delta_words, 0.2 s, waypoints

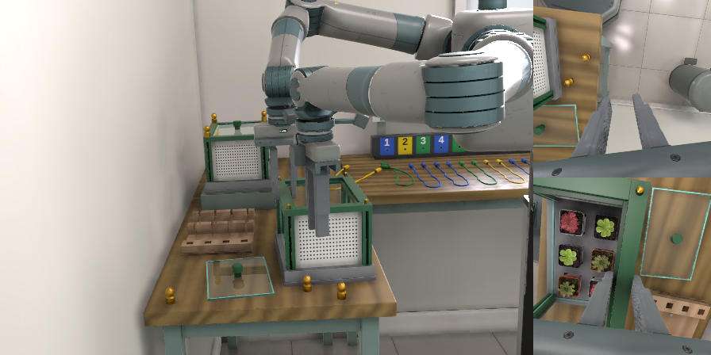R 23 413 1443, 0 100 0, -100 0 -6, 28. L 77 392 1135, 0 100 1, 24 1 -97, 33. Base. Camera 586, -1 25 97, 100 5 0

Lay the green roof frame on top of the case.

R down 1 away 1 tipaway 0 open 12 L right 0 B500500500
